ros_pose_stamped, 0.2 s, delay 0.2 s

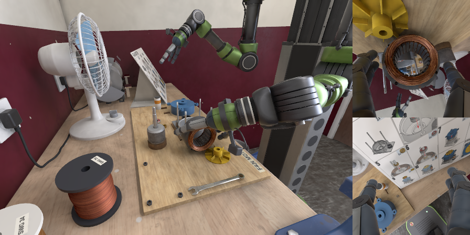R 485 -303 214, 51 -26 -82, -57 -81 -10, 126, tips 0 -75 146, 12 74 147, -12 74 147. L 532 194 72, 19 -70 -69, 97 1 26, 123, tips 0 71 145, 12 -69 147, -12 -70 147. Base. Camera 721 562 322, -27 -86 -44, -95 32 -3
right_pose: {position: {x: 0.4852, y: -0.3030, z: 0.2141}, orientation: {x: 0.905, y: -0.302, z: 0.296, w: 0.042}}
right_gripper: {position: 0.1261}
right_thumb: {thumb_x: 0.0000, thumb_y: -0.0749, thumb_z: 0.1456}
right_index: {index_x: 0.0115, index_y: 0.0737, index_z: 0.1467}
right_middle: {middle_x: -0.0115, middle_y: 0.0737, middle_z: 0.1467}
left_pose: {position: {x: 0.5318, y: 0.1945, z: 0.0718}, orientation: {x: 0.680, y: 0.617, z: -0.179, w: 0.354}}
left_gripper: {position: 0.1235}
left_thumb: {thumb_x: 0.0000, thumb_y: 0.0711, thumb_z: 0.1455}
left_index: {index_x: 0.0115, index_y: -0.0694, index_z: 0.1465}
left_middle: {middle_x: -0.0115, middle_y: -0.0695, middle_z: 0.1466}
base: {forward: 0.0000, left: 0.0000, turn_left: 0.000}

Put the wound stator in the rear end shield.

right_pose: {position: {x: 0.4852, y: -0.3028, z: 0.2142}, orientation: {x: 0.905, y: -0.302, z: 0.296, w: 0.042}}
right_index: {index_x: 0.0115, index_y: 0.0736, index_z: 0.1468}
right_middle: {middle_x: -0.0115, middle_y: 0.0736, middle_z: 0.1468}
left_pose: {position: {x: 0.5334, y: 0.1882, z: 0.0657}, orientation: {x: 0.679, y: 0.617, z: -0.178, w: 0.355}}
left_gripper: {position: 0.1160}
left_thumb: {thumb_x: 0.0000, thumb_y: 0.0666, thumb_z: 0.1455}
left_index: {index_x: 0.0115, index_y: -0.0649, index_z: 0.1465}
left_middle: {middle_x: -0.0115, middle_y: -0.0650, middle_z: 0.1466}
base: {forward: 0.0000, left: -0.0001, turn_left: 0.000}
